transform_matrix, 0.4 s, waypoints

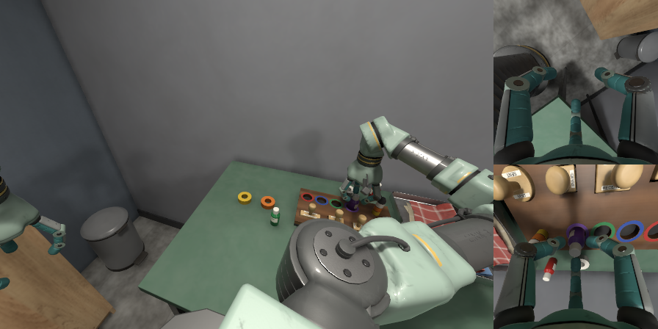R -20 -669 81, -7 -12 -99, 91 -42 -2, 37, tips 0 -27 146, 23 13 147, -23 13 146. L 532 -41 183, 16 13 -98, 98 6 17, 67, tips 0 41 146, 36 -21 147, -36 -21 146. Base. Head -60 34. Camera 67 -80 534, 41 -71 -57, -87 -50 0
right matrix: 0.412 0.908 -0.074 -0.020 0.901 -0.418 -0.119 -0.669 -0.139 -0.017 -0.990 0.081; gripper: 0.037; thumb: 0.000 -0.027 0.146; index: 0.023 0.013 0.147; middle: -0.023 0.013 0.146
left matrix: -0.081 0.984 0.156 0.532 0.989 0.061 0.133 -0.041 0.121 0.165 -0.979 0.183; gripper: 0.067; thumb: 0.000 0.041 0.146; index: 0.036 -0.021 0.147; middle: -0.036 -0.021 0.146
base: 0.000 0.000 0.000
head: -1.052 0.601

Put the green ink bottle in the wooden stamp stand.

right matrix: 0.381 0.922 -0.063 -0.017 0.915 -0.386 -0.118 -0.668 -0.133 -0.013 -0.991 0.119; index: 0.023 0.014 0.147
left matrix: -0.081 0.985 0.155 0.532 0.989 0.061 0.133 -0.041 0.121 0.164 -0.979 0.183; thumb: 0.000 0.042 0.146
